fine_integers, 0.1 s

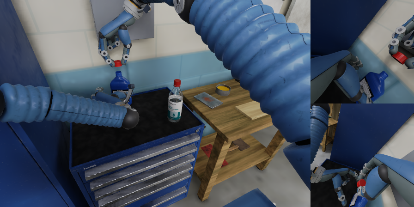R 869 -162 1284, 0 0 -100, 25 97 0, 28, tips 26 46 197, 41 98 199, 10 102 200, -19 69 90. L 887 -130 1098, 84 -45 -30, -47 -88 0, 143, tips 27 10 198, 41 -159 200, 11 -159 200, -19 -65 107. Camera 107 -37 1563, 75 -32 -58, -39 -92 0
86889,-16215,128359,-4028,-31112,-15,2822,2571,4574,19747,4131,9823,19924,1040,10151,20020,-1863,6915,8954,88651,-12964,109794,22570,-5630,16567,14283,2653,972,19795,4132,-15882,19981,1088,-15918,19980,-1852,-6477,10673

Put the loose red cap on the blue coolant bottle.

86869,-16224,128406,-4043,-31120,-14,1323,2690,6665,19163,4064,8961,19664,1006,8931,19575,-1860,6920,8945,89582,-13530,109414,22569,-5638,16567,14291,2653,872,19795,4128,-15900,19977,1084,-15912,19978,-1849,-6477,10685
